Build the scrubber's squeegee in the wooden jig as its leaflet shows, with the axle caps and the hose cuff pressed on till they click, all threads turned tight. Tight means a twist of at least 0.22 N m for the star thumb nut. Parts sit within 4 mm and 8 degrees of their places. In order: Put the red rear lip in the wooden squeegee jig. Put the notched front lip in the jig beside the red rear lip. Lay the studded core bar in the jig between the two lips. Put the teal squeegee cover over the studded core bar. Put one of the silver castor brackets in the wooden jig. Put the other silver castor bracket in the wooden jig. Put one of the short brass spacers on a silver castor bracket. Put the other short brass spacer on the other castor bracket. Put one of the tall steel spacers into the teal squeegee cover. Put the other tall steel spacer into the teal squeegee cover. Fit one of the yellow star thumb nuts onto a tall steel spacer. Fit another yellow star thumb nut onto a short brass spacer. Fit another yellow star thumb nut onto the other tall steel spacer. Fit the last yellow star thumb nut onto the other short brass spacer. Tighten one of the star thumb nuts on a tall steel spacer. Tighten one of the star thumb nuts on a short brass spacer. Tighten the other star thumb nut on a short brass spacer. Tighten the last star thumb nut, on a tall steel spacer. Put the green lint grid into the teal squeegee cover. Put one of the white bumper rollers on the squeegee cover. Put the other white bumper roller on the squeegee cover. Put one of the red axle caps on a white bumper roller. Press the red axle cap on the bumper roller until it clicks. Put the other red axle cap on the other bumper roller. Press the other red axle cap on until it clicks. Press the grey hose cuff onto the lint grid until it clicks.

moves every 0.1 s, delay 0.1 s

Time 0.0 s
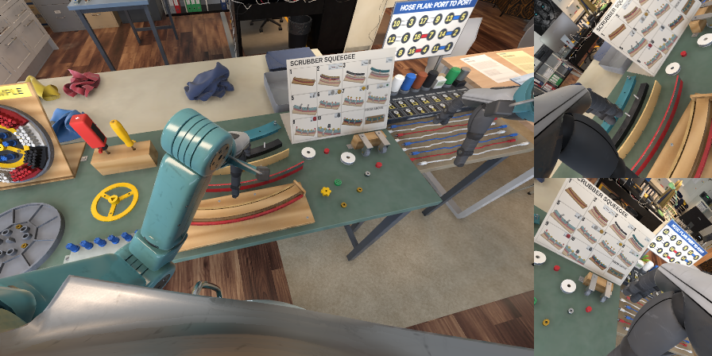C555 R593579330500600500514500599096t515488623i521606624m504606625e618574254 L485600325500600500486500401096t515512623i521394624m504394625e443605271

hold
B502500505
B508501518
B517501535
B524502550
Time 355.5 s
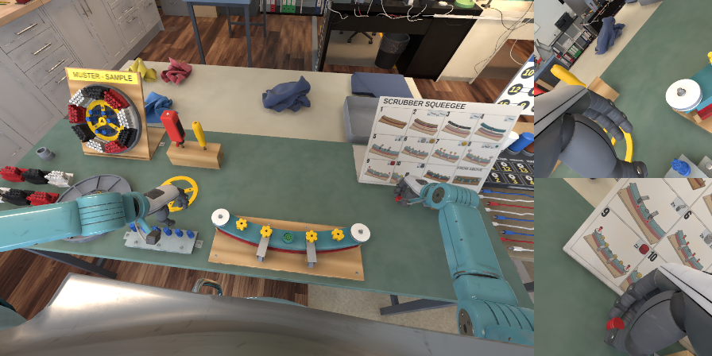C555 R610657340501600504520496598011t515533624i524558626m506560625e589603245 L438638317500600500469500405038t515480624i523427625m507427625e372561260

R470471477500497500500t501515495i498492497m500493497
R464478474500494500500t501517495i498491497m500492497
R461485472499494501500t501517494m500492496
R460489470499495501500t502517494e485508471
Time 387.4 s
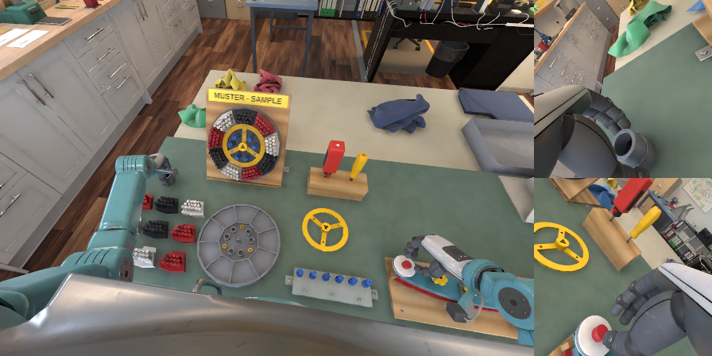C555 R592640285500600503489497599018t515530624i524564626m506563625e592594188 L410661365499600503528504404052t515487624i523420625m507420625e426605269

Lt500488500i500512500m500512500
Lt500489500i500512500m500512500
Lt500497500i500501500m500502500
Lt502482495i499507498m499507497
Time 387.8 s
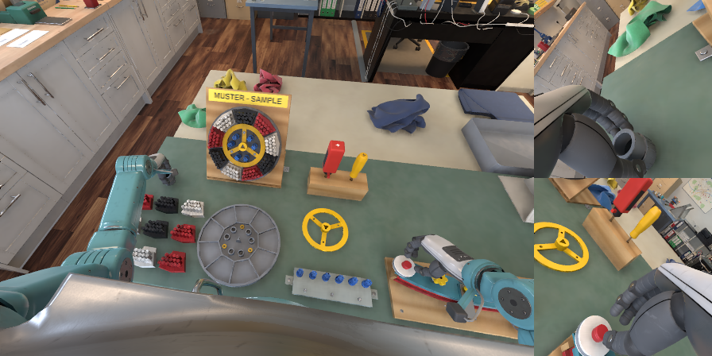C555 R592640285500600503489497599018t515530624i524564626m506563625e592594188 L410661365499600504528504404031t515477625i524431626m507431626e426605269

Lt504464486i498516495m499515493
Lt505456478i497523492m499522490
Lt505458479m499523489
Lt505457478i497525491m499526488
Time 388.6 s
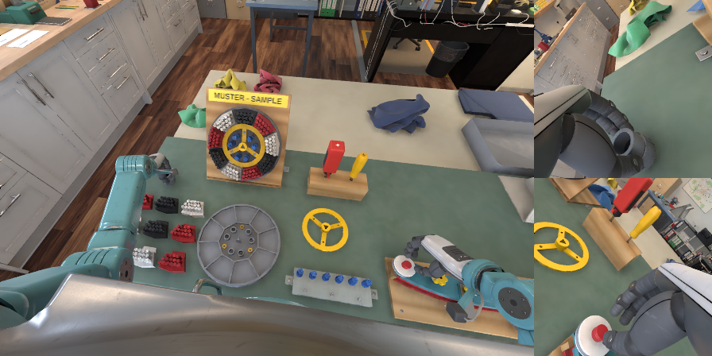C555 R592640285500600503489497599018t515530624i524564626m506563625e592594188 L410661365499600503528504404027t515472624i523431625m506430626e426605269

R511488516498504500500 L506470497t505462482i497522492m499524489
R513486519498505500500 L517464492500502500500t505463483i498522493
R511488516498505500500 L527467486500504500500i498521493m499523490e499506485
R507493509 L534474482500510500500t504464484e491504482
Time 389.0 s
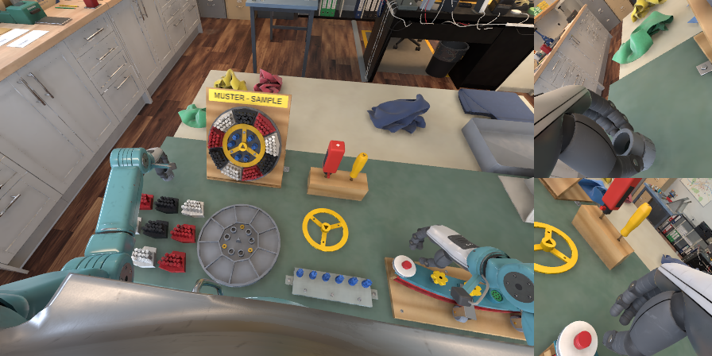C555 R596635291500600501495499600018t515530624i524564626m506563625e596597196 L415650363499600504526504404027t515473624i524432625m506430626e426607264

R502497503 L539481480499516500500t504465485m500522490
R500499501 L544487478499519500500i498520493
L548491476500519499500t504466486i498519494
L550494475500518499500
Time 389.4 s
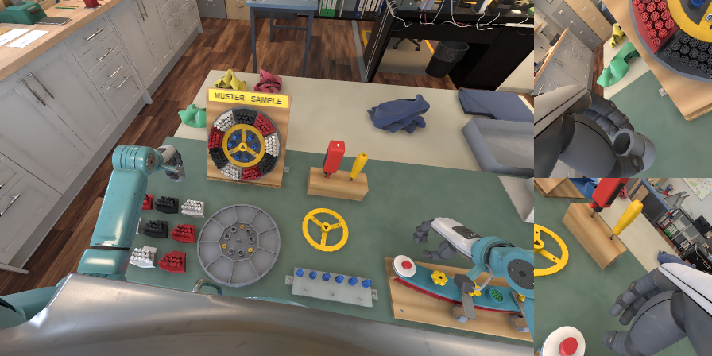C555 R597634293500600500496500600018t515530624i524564626m506563625e597597198 L432642354499600504504504400027t515473624i525432625m506430626e425608256

L551495474499517499500
L551495474499517500500t504467487i497517495m499521491
L550495475500517500500t504468487m499520491e499501491
L550495475500517499500e493500496
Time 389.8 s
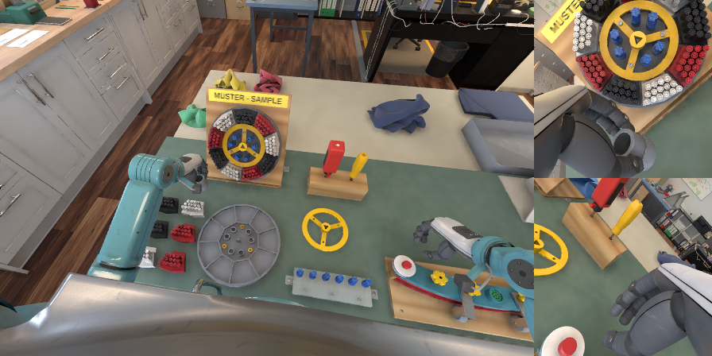C555 R597634293500600500496500600018t515530624i524564626m506563625e597597198 L453640343500600504479504402027t514473624i525432625m507430626e426610251

L549496475499517499500t505469488m499520492e499500497
L550496475499516499500e507502498
L551495475500516500500e509502500
L551495475500517500500e502500507
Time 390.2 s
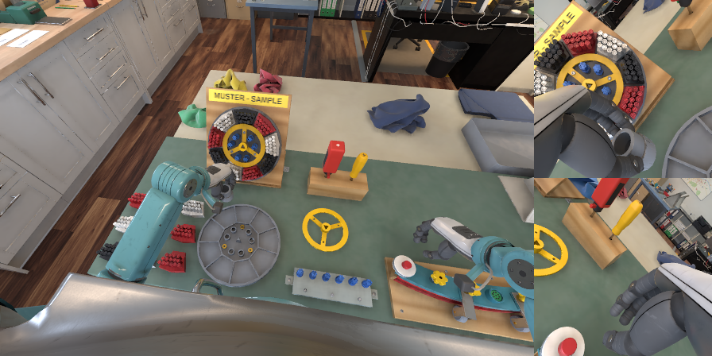C555 R597634293500600500496500600018t515530624i524564626m506563625e597597198 L475638332501600503456503410027t515473624i525432625m507430626e428610250

L550495475500517499500t504470489i497516495m499519492e504499509
L549495475499516499500e505499513
L550495474499516499500e508498516
L550495475500517500500e509497520
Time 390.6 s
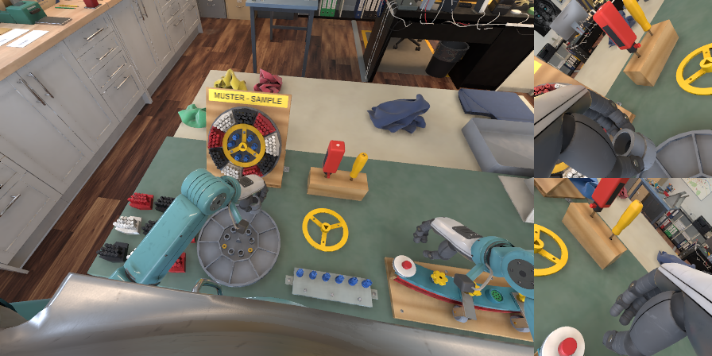C555 R597634293500600500496500600018t515530624i524564626m506563625e597597198 L496635321502600503435503424027t515473624i525432625m507430626e430610255

L550494475500517499500t505469488i497517495e508495527
L550494475500516499500t505467487i497518494m499520491e508491534
L549495475499516500500e515491531
L550496475499517500500t505466486i497519494m499521490e526494521
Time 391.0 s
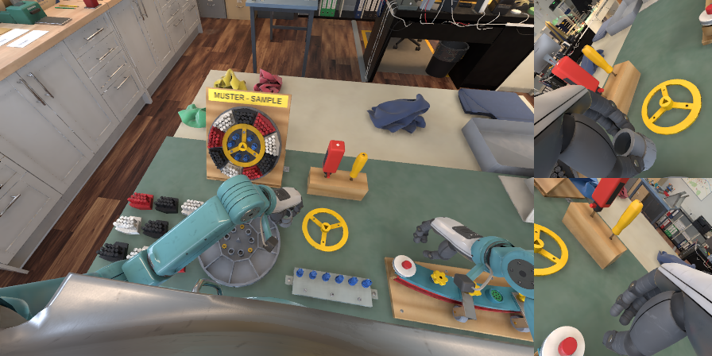C555 R597634293500600500496500600018t515530624i524564626m506563625e597597198 L518633310502600503419504442027t515473624i525432625m507430626e435607267

L550495474500517499500e533496513
L550494474500516499500
L550494475499516499500
L550494475500517499500e535485519
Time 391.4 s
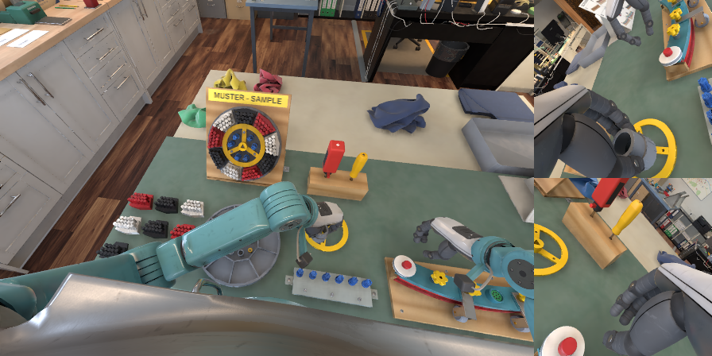C555 R597634293500600500496500600018t515530624i524564626m506563625e597597198 L539631299503600501407503463027t515473624i525432625m507430626e451604272

L549495475500516499500e532477529
L542496479500514500500e528475529
L532497484499511500500e524478522
L518497491499506499500e513486512
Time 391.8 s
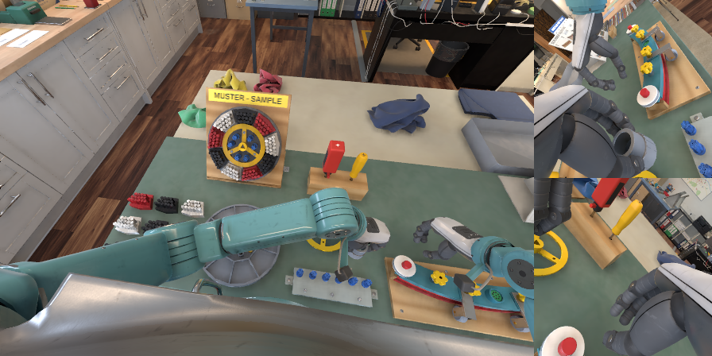C555 R597634293500600500496500600018t515530624i524564626m506563625e597597198 L558629289503600501401503485027t515473624i525432625m507430626e463595283

L506498497e503495505
L500500500
hold
B500499500
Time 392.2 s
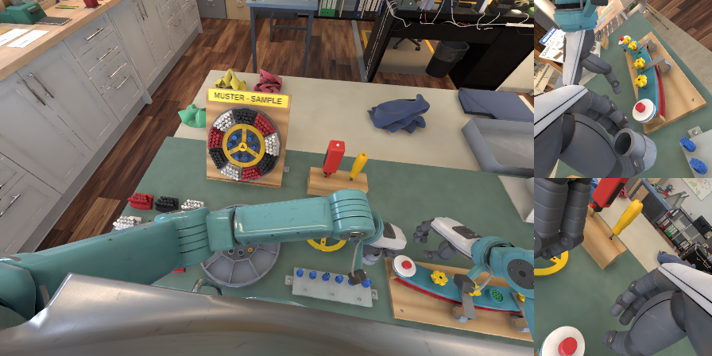C555 R597634293500600500496500600018t515530624i524564626m506563625e597597198 L561629288503600500401503488027t515473624i525432625m507430626e465593284

B499494500
B498484499
B498473499
B497462499
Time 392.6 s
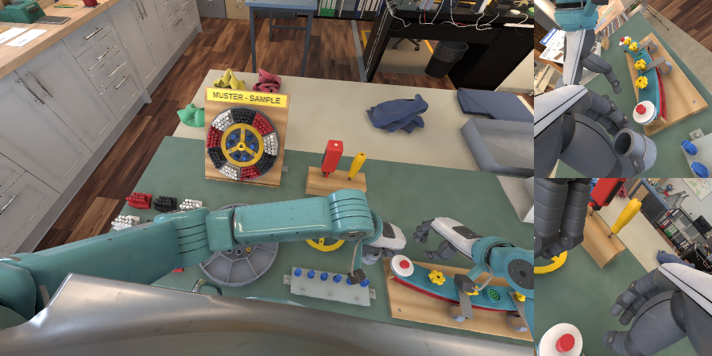C555 R597634293500600500496500600018t515530624i524564626m506563625e600597197 L562629288504600500401504488027t515473624i525432625m507430626e467594284

B495453498
B494446498
B494441498
B494437498
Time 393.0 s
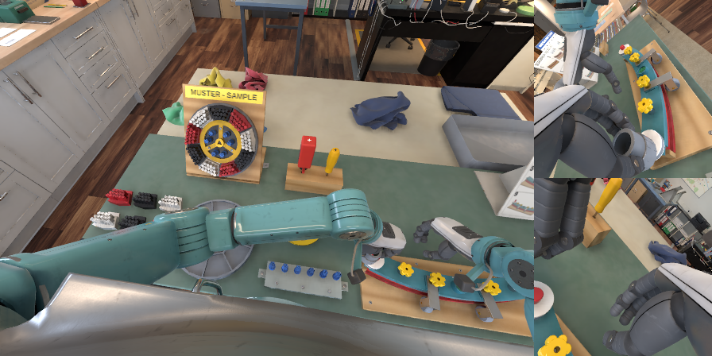C555 R597634293500600500496500600018t515530624i524564626m506563625e600597197 L561629288504600500401504488027t515473624i525432625m507430626e468594284

B494435497
B494436497
B494438498
B494442498
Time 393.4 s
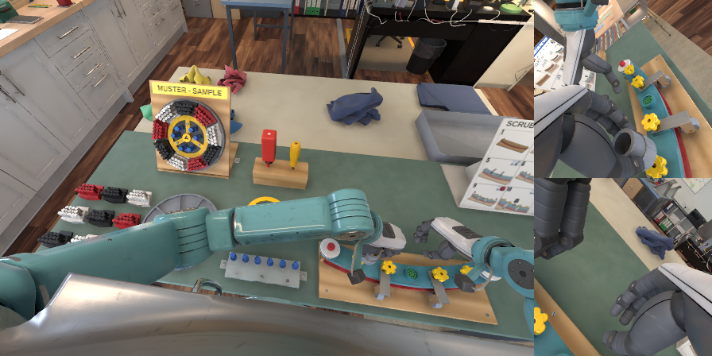C555 R597634293500600500496500600018t515530624i524564626m506563625e600597197 L561629288504600500401504488027t515473624i525432625m507430626e467594283

B495449498
B495457498
B496466499
B498475499
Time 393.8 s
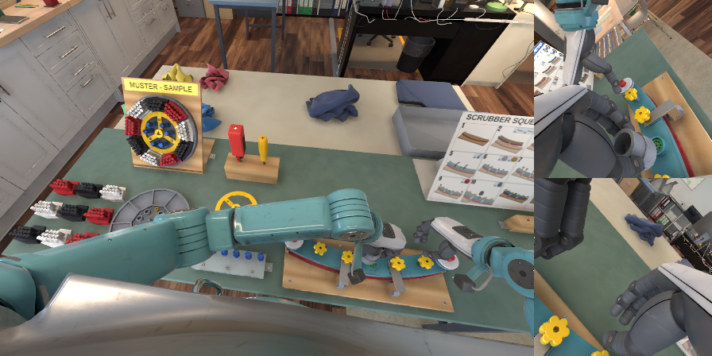C555 R597634293500600500496500600018t515530624i524564626m506563625e598597197 L561629288503600500401503488027t515473624i525432625m507430626e465594284

B499486499
Lt506466487
hold
hold
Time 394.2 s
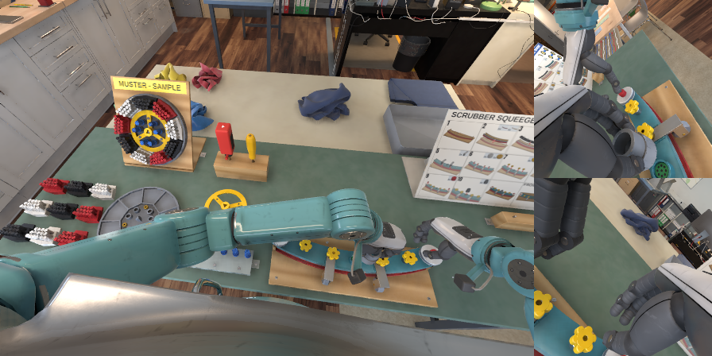C555 R597634293500600500496500600018t515530624i524564626m506563625e596597198 L561629288503600500401503488027t516474624i525432625m507430626e464594284

hold
hold
Lt503472490i496515495m499517492
Lt503477492i497513496m499515493
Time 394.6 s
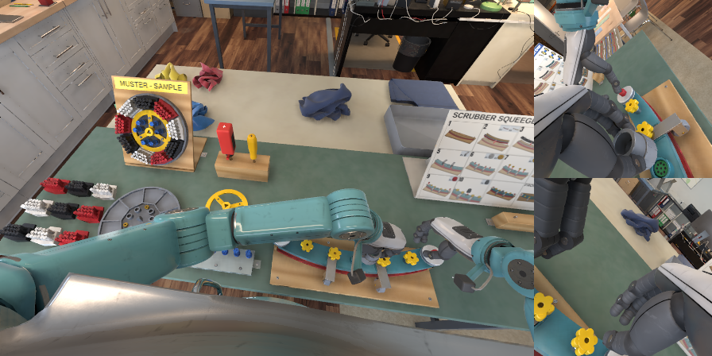C555 R597634293500600500496500600018t515530624i524564626m506563625e597597198 L561629288504600500401504488027t517474624i525432625m507431626e464594284

hold
Lt503474491i498514496m499516493
Lt503469489i497516495m499518492
L500501500t502468488i497517495
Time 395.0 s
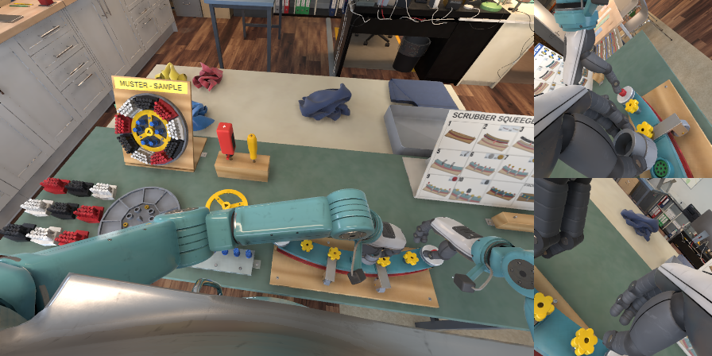C555 R597634293500600500496500600018t515530624i524564626m506563625e597597198 L561629288504600500401504488028t518475624i524432625m506431625e464594284

L499509501t502467488e498499503
L499519502m500519492e496497506
L499524502500499500500e496496507
L499522502e497496506
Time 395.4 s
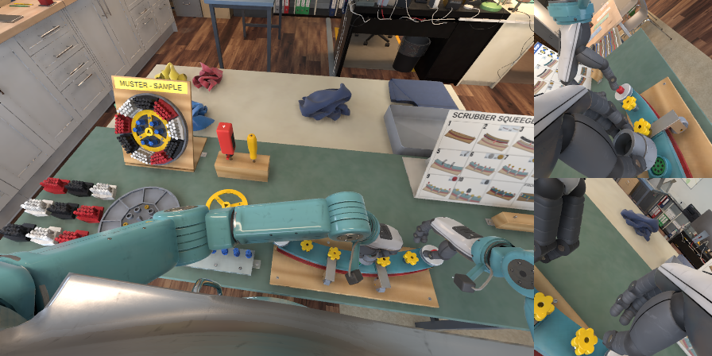C555 R597634293500600500496500600018t515530624i524564626m506563625e597597198 L561634288503600500401503487028t517474624i523432625m507431625e463593286

L499513501e498497504
L499505500
Lt502468488m499518491
hold
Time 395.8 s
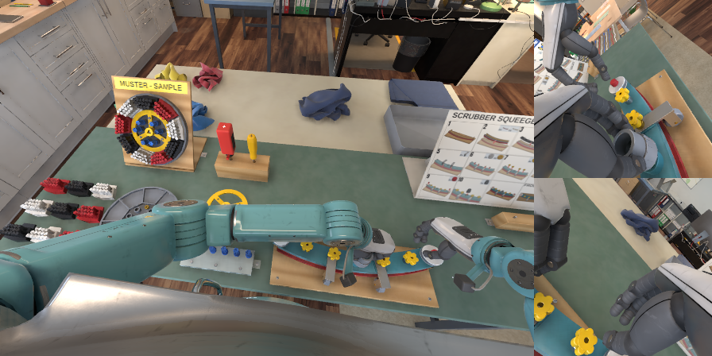C555 R597634293500600500496500600018t515530624i524564626m506563625e597597198 L561639289504600500401504487028t517474624i523432625m507431625e463592287

hold
L500503501503500500500
L499506501506500500500e500499502
L499507500505500500500e500497504
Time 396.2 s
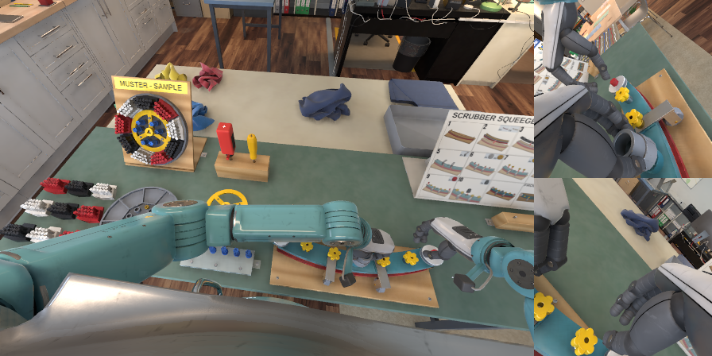C555 R597634293500600500496500600018t515530624i524564626m506563625e597597198 L560640289503600503401504487028t516474624i523432625m507431625e462592287

L500506501e500496504
L500505501e501498503
L501503501
L500501500
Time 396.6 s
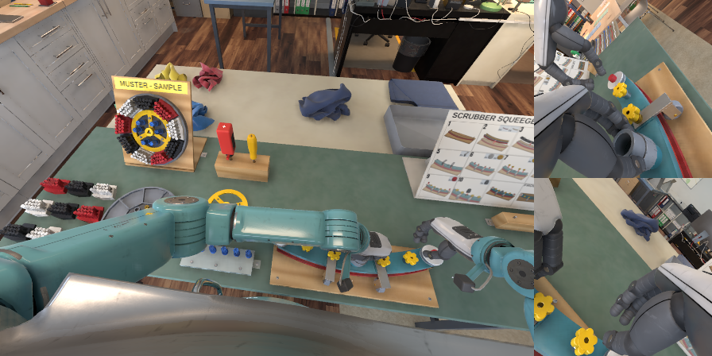C555 R597634293500600500496500600018t515530624i524564626m506563625e597597198 L560643289503600506401504487028t516474624i523432625m507431625e463591288

L499501500t501468488i498516495
L498501499
L500501498
hold
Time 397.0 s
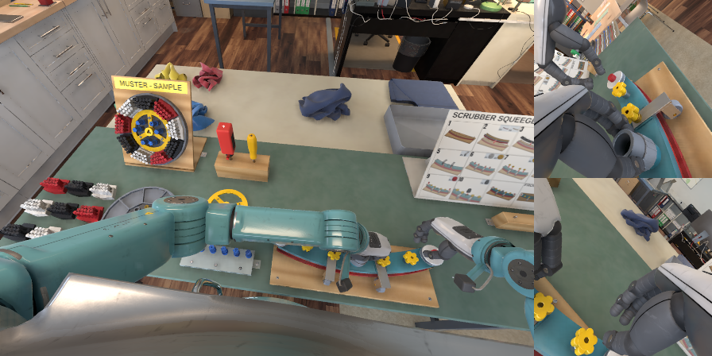C555 R597634293500600500496500600018t515530624i524564626m506563625e597597198 L560643289504600506401504487028t514474624i523432625m507431625e462591288

L502502500
Lt505467487i498517494m498520490
L500501501t505466486m498521490
L499502501t505465486i498517494
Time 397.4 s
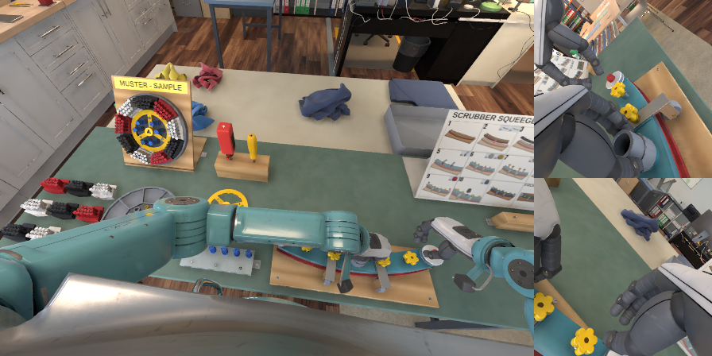C555 R597634293500600500496500600018t515530624i524564626m506563625e597597198 L561643289503600506401504487027t514474624i523433625m506431625e463591288

L499504501t506460482i498520493m499524488
Lt506459481
Lt506460482
Lt506459481i498521493
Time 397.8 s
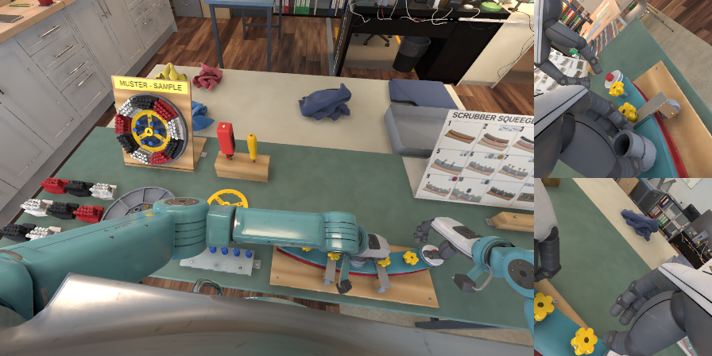C555 R597634293500600500496500600018t515530624i524564626m506563625e597597198 L560644289504600506401504487027t514474624i523433625m504431625e462591288

hold
Lt505461483i497520493
L500503501t504463484i497519493m501522489
L500507501t504464485i497518494
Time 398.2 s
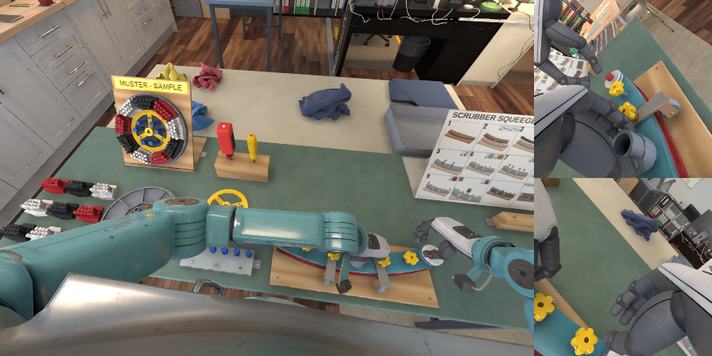C555 R597634293500600500496500600018t515530624i524564626m506563625e597597198 L560644289504600506401504487027t515474624i523433625m504431625e462592288

L500509500t504465486m501521490
L500509500t504466486i497517494m500520490
L500510500t504466487i497516495m499520491
L500513501
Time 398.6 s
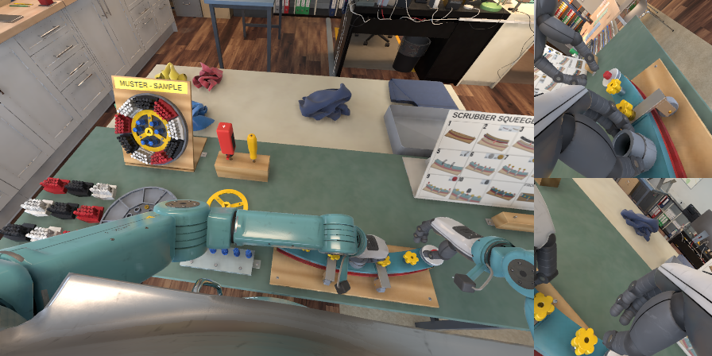C555 R597634293500600500496500600018t515530624i524564626m506563625e597597198 L561647289504600506401505487027t515475624i524433625m507431625e463592287

L499513501t505462484i498517494m499519492
Lt506460483i498518494
L499509502t506459482m499520492
L499504502t506458481i498519493m499521491
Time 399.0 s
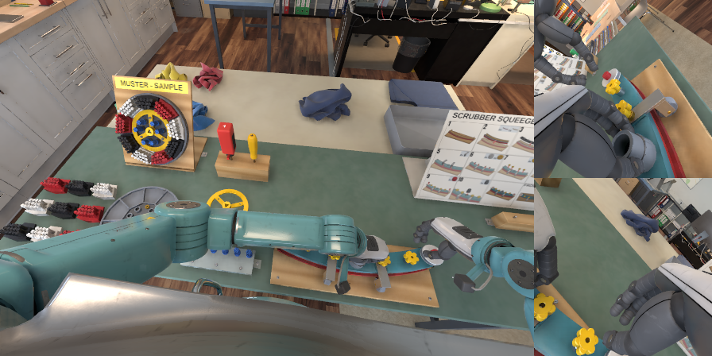C555 R597634293500600500496500600018t515530624i524564626m506563625e597597198 L561647289504600506401505487027t514475624i523434625m506432625e463592287

L499500502
L500497502
L500496502t506460482i497518494m499521491
Lt505462483m499520491
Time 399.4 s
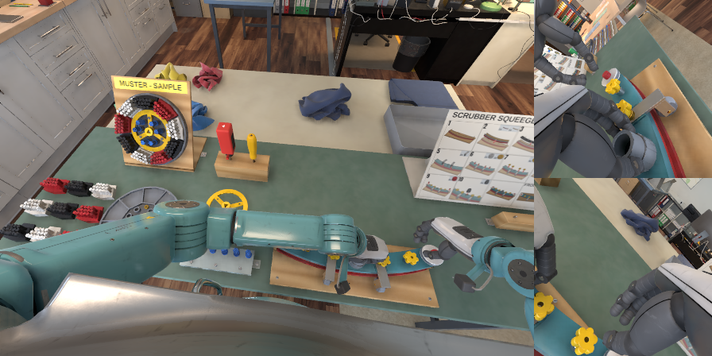C555 R597634293500600500496500600018t515530624i524564626m506563625e597597198 L560646289503600506401504487027t514474624i525434625m506431625e462592287

Lt505464485i496517495m499519492
Lt505466486i497516494
Lt504472491i498513496m499515494
Lt501489498i500505499m500506498
Lt500501500i500499500m500499500
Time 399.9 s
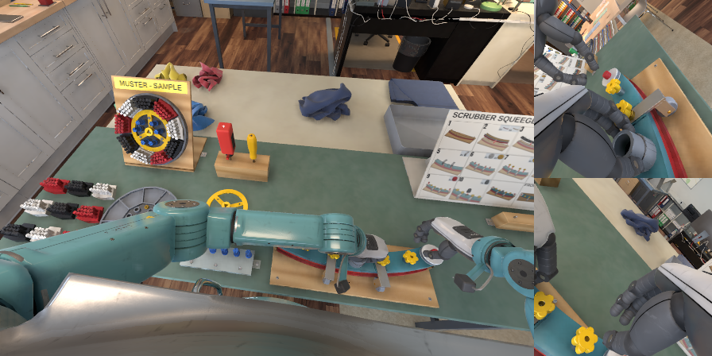C555 R597634293500600500496500600018t515530624i524564626m506563625e597597198 L560646289504600506401504487028t514475624i525433625m506431626e462592287

Li500499500
L500498499t500501499i500499500m500497500
Lt500501499i500498500m500497500
Lt500504500i500495500m500495500
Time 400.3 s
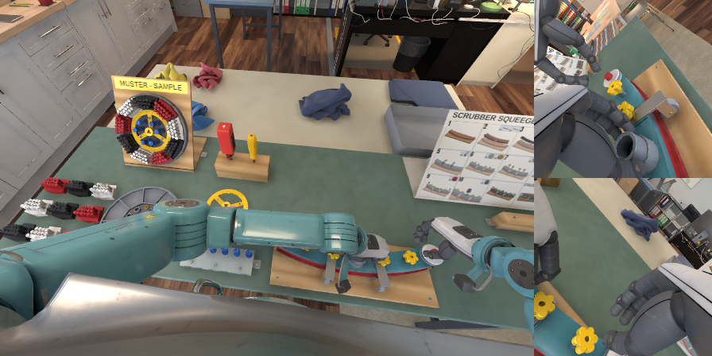C555 R597634293500600500496500600018t515530624i524564626m506563625e597597198 L561645289504600506401505487033t514478624i525431625m506428626e463592287

Lt501509500i500491500m500492500
Lt501506501i499493500m500495500
Lm500498500
L500500500
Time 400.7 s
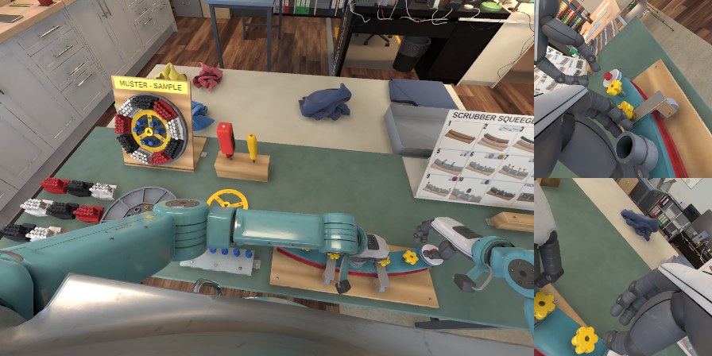C555 R597634293500600500496500600018t515530624i524564626m506563625e597597198 L560646289504600506401504487047t515485624i524423625m506422626e463592287

L500494500t500499500
L500488500
L500486500
L500487500
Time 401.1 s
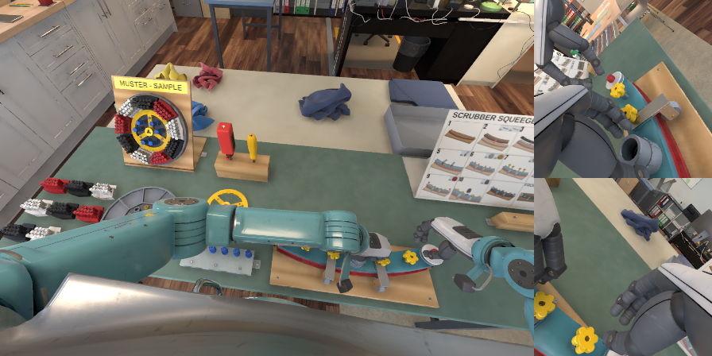C555 R597634293500600500496500600018t515530624i524564626m506563625e597597198 L560642289504600506401504487047t515484624i524423625m506422626e462591288

L500491500
hold
hold
hold
R506491499t500495500i500505500m500505500 L495489501
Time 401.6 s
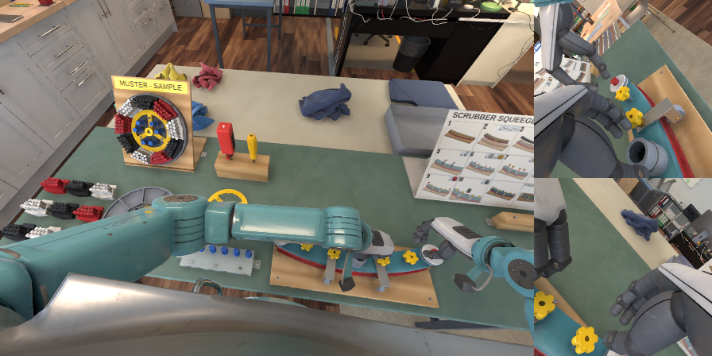C555 R597634293500600500496500600018t515530624i524564626m506563625e597597198 L560639289503600506401504487047t515484624i524423625m506422626e462591289

R512482499t500489500i500510500m500511500 L489476502e489491513
R516475498t500487500i500512500m500512500 L483466502e486481524
R518471498 L481463502e485479524
R517474498m500504500 L483467502e487485517
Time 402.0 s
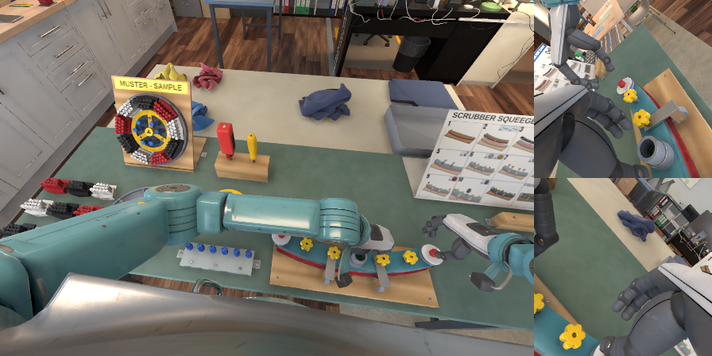C555 R602626292500600500496500600040t515519624i524574626m506574625e603593198 L555629290504600507401505487047t515484624i524423625m506422626e457585297

R514480498 L487474502e491490511
R507490499 L493485501
hold
hold
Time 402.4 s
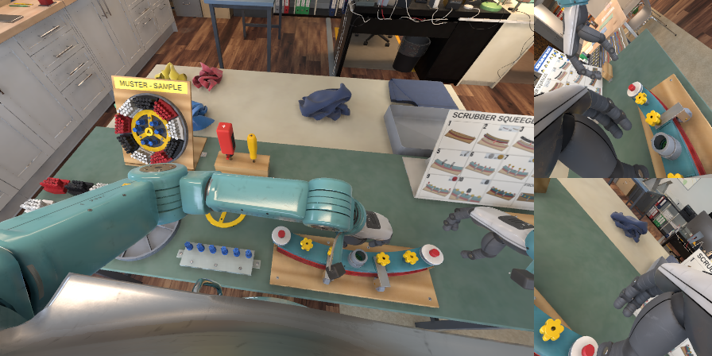C555 R607619291500600500496500600045t515517624i524577626m506577626e606591199 L551619291504600506401505487047t515484624i524423625m506422626e454582300

R501500500
hold
R500500500
hold
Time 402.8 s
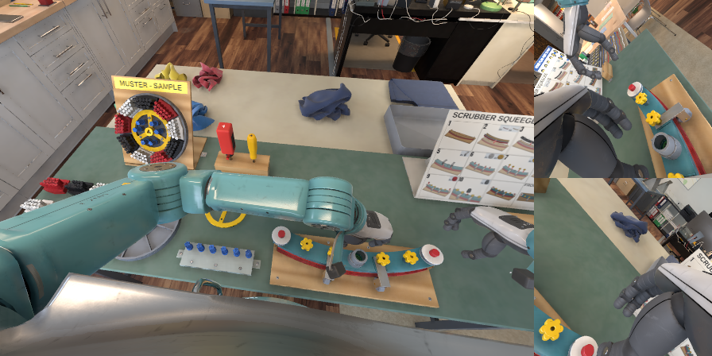C555 R607619291500600500496500600045t515517624i524577626m506577626e606591199 L551619291503600506401504487047t515484624i524423625m506422626e454582300

hold
hold
hold
hold
